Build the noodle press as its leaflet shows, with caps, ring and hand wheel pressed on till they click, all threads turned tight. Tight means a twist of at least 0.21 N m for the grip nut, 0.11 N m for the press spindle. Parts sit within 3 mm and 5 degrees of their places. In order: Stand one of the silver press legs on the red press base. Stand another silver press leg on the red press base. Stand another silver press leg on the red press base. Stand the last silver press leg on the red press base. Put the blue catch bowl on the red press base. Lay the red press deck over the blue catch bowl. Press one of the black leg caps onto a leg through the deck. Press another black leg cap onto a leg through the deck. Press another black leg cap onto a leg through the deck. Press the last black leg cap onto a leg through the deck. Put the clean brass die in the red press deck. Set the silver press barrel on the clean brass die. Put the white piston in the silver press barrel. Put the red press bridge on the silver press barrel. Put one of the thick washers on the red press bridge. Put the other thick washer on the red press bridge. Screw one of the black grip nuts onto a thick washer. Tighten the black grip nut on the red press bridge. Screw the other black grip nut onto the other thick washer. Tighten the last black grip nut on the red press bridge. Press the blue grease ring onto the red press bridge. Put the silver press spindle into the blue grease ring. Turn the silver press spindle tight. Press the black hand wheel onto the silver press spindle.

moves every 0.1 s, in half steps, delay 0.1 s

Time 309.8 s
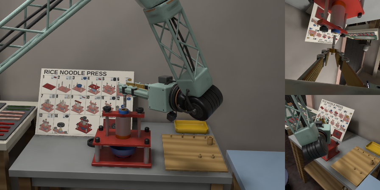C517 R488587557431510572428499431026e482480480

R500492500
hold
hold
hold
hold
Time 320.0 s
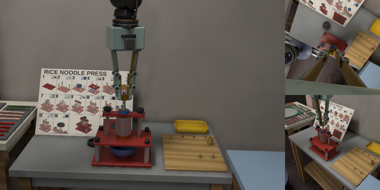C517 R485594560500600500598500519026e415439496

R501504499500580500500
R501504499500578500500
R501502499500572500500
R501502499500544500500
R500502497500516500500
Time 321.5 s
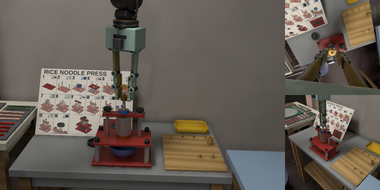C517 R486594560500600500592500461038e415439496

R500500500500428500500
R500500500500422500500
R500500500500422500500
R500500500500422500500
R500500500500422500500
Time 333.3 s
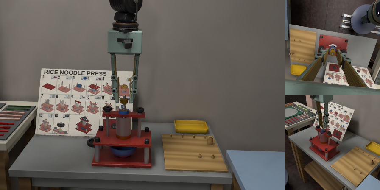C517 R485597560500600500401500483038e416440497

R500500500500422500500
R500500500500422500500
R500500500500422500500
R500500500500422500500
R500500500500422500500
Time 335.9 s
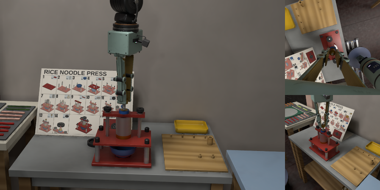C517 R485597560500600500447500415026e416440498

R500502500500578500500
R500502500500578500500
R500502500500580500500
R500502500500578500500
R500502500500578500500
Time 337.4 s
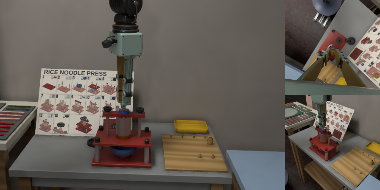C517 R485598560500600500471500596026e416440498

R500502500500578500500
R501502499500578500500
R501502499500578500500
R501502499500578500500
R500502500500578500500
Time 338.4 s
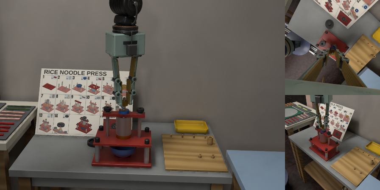C517 R485599560500600500594500534026e417440498

R501502499500578500500
R501502499500578500500
R501502499500580500500
R500502500500574500500
R500500500500544500500
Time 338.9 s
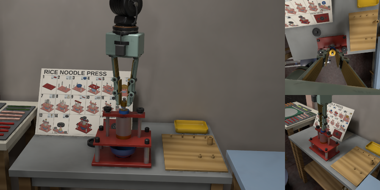C517 R485599560500600500591500460026e417441499

R500500500500514500500
R501500499500502500500
hold
R501500499500500500511
hold
hold
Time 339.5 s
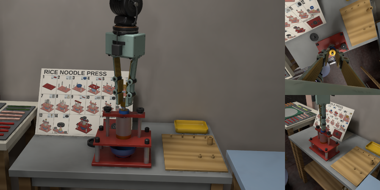C517 R485599560500600500585500448026e417441499

R500500500
R499500501500496500500
R500500500500482500500
R500500500500462500500
R500500500500442500500
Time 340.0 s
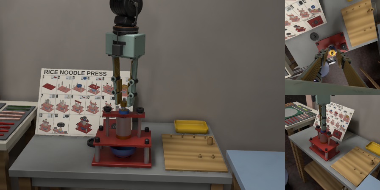C517 R486599560500600500590500457038e417441499

R500500500500428500500
R500500500500422500500
R500500500500420500500
R500500500500422500500
R500500500500422500500
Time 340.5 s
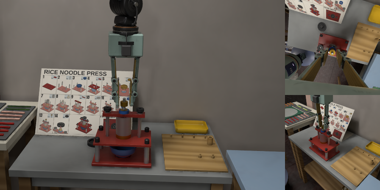C517 R486599560500600500597500526038e417440498

R500500500500422500500
R500500500500420500500
R500500500500422500500
R500500500500422500500
R500500500500422500500
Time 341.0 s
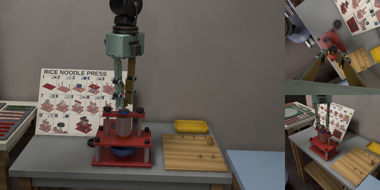C517 R486599560500600500552500585038e417440498

R500500500500422500500
R500500500500420500500
R500500500500420500500
R500500500500422500500
R500500500500424500500
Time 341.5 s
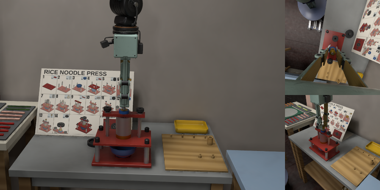C517 R486599560500600500478500598038e417440498

R500500500500422500500
R500500500500422500500
R500500500499422499500
R500500500499420499500
R500500500500420500500
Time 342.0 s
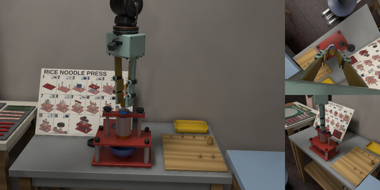C517 R486599560500600500417500556038e417440499

R500500500500422500500
R500500500500422500500
R500500500500422500500
R500500500500422500500
R500500500500422500500
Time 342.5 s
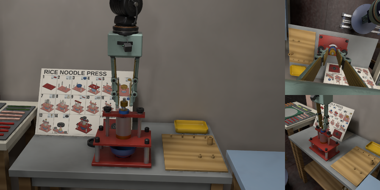C517 R486599560500600500401500483038e417441498

R500500500500422500500
R500500500500420500500
R500500500500420500500
R500500500500422500500
R500500500500422500500
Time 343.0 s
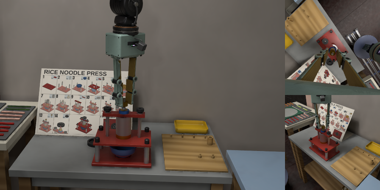C517 R486599560500600500440500420038e417441498

R500500500500422500500
R500500500500422500500
R500500500500422500500
R500500500500422500500
R500500500500426500478
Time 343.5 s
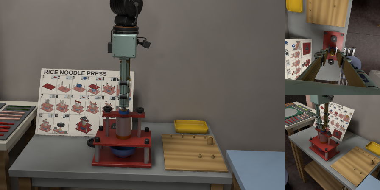C517 R486599560500600500512500401038e417441499

R500500500500454500500
hold
hold
hold
hold
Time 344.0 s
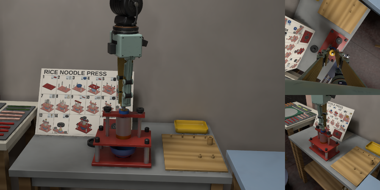C517 R486599560500600500539500408026e417441499

hold
hold
R500500500500518500500
R500502500500540500500
R500502500500558500500
R500502500500572500500
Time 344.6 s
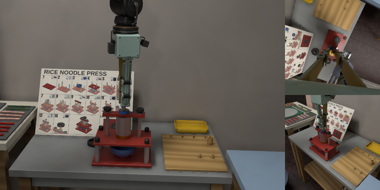C517 R486599560500600500512500401026e417441499

R500502500500578500500
R500502500500578500500
R500502500500578500500
R500502500500578500500
R500502500500578500500
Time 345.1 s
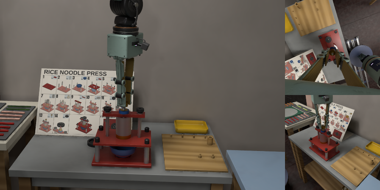C517 R486600560500600500441500419026e417441499

R500502500500580500500
R500502500500580500500
R500502500500578500500
R500502500500578500500
R500502500500578500500
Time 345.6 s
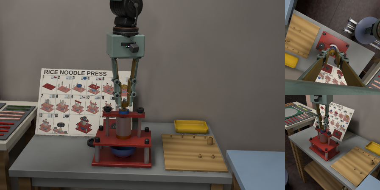C517 R485600560500600500401500483026e417441499

R500502500500578500500
R500502500500580500500
R501502501500580500500
R501502501500578500500
R500502500500578500500
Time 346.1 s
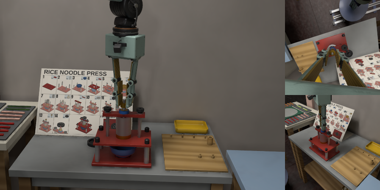C517 R485601560500600500417500556026e418441499

R500502500500580500500
R501502501500578500500
R503502500500578500500
R501502499500578500500
R500502500500578500500
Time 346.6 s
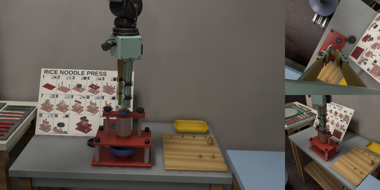C517 R485601560500600500478500598026e418441499

R500502500500580500500
R503502500500580500500
R501502499500578500500
R501502499500578500500
R501502499500578500500
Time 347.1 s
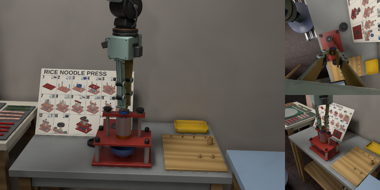C517 R485601560500600500552500585026e418441499

R501502499500578500500
R501502499500578500500
R501502499500580500500
R501502499500580500500
R501502499500578500500
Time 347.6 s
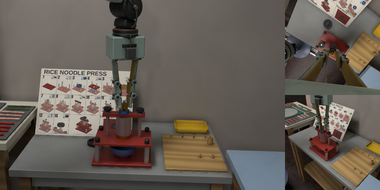C517 R485602560500600500597500526026e418441499

R501502499500578500500
R501502499500578500500
R501502499500578500500
R500502500500574500500
R500502500500546500500
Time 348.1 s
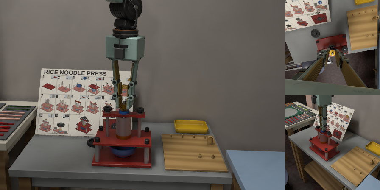C517 R486602560500600500589500454026e418441500

hold
hold
R500500497500500500500
R501500499500500500511
hold
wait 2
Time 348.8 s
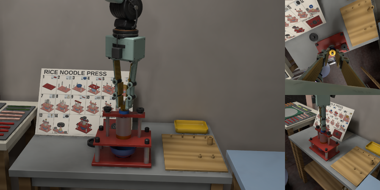C517 R486602560500600500585500448026e418441500

hold
hold
hold
hold
R500500500500498500500
R500500500500482500500
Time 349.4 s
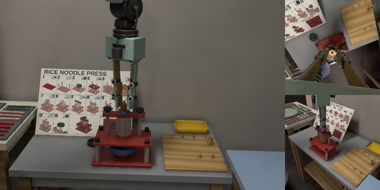C517 R486602560500600500586500448038e418441500

R500500500500462500500
R500500500500442500500
R500500500500428500500
R500500500500422500500
R500500500500422500500
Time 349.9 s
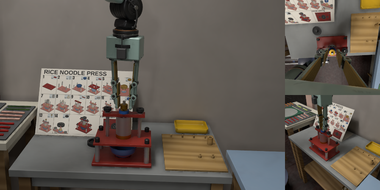C517 R486602560500600500600500495038e418441500

R500500500500422500500
R500500500500422500500
R500500500500422500500
R500500500500422500500
R500500500500422500500
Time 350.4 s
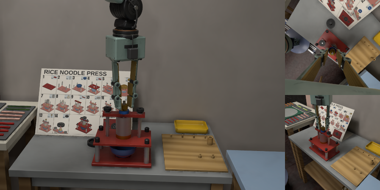C517 R486602560500600500576500565038e418441499

R500500500500422500500
R500500500500422500500
R500500500500424500500
R500500500500422500500
R500500500500420500500
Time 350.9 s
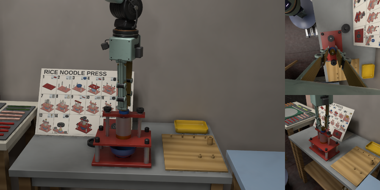C517 R486602560500600500511500599038e418441499

R500500500500422500500
R500500500500424500500
R500500500500422500500
R500500500500422500500
R500500500500422500500
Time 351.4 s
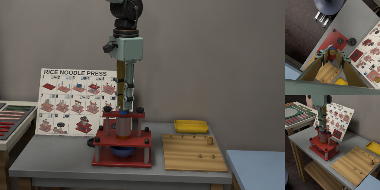C517 R486602560500600500440500580038e418441499

R500500500500422500500
R500500500499422499500
R500500500499422499500
R499500501500422500500
R500500500500422500500
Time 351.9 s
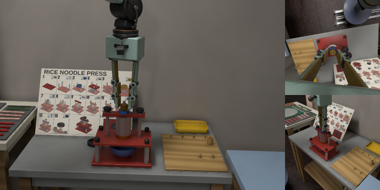C517 R486602560500600500401500516038e418441500

R500500500500422500500
R500500500500422500500
R500500500500424500500
R500500500500428500478
R500500500500456500500
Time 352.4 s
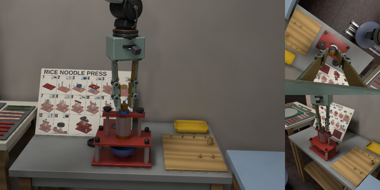C517 R486602560500600500416500445038e418441500

R500500500500486500500
hold
hold
hold
hold
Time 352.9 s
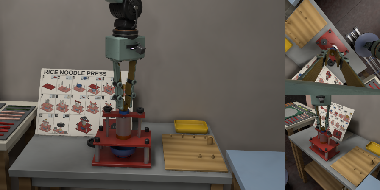C517 R485602560500600500424500435026e418441500

hold
R500500500500518500500
R500500500500536500500
R500500500500554500500
R500502500500566500500
R500502500500572500500
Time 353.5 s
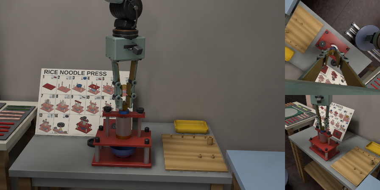C517 R485602560500600500407500462026e418441500

R500502500500574500500
R500502500500572500500
R500502500500570500500
R500502500500572500500
R500502500500574500500
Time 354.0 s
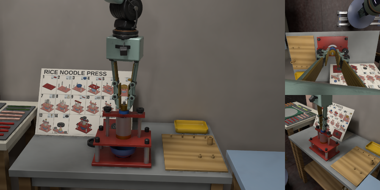C517 R485603560500600500405500530026e418442500

R501502501500574500500
R501502501500572500500
R500502500500572500500
R500502500500572500500
R503502500500572500500
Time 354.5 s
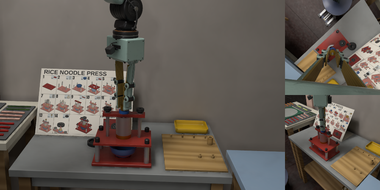C517 R485603560500600500447500585026e419442500

R503502500500572500500
R500502500500572500500
R500502500500572500500
R501502499500572500500
R501502499500574500500
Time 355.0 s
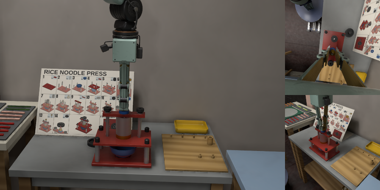C517 R485603560500600500514500599026e419442500

R501502499500574500500
R500502500500570500500
R500502500500544500500
hold
R500502500500506500500
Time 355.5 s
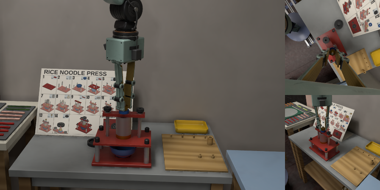C517 R486603560500600500562500579027e419442500

hold
hold
R500502500500528500500
R500502500500550500500
R500502500500538500500
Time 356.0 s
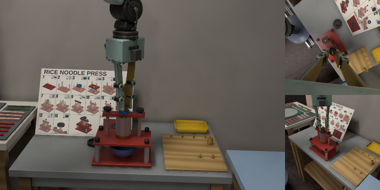C517 R486603560500600500573500569027e419442500

hold
hold
hold
R500502500500502500517
hold
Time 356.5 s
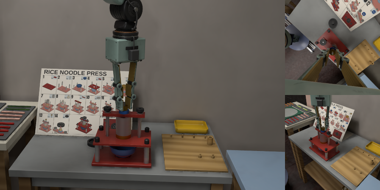C517 R486603560500600500579500561027e419442500

hold
hold
hold
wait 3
R500482500
R500466500500500500496
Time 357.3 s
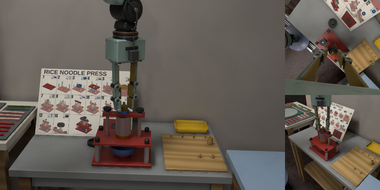C517 R485603560500600500580500560044e418441499

R499460501
R493468507500496500500
R479484521500488500500
R462498539500478500500
R447512557499468501500
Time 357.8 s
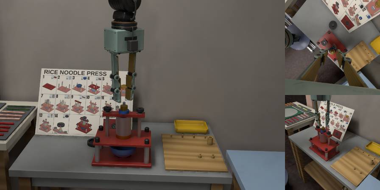C517 R482595563500600501576499565040e413439499

R434520567499462501500
R430528574500460500500
R430534571501460501500
R434548567503460503500
R444562560503466503500
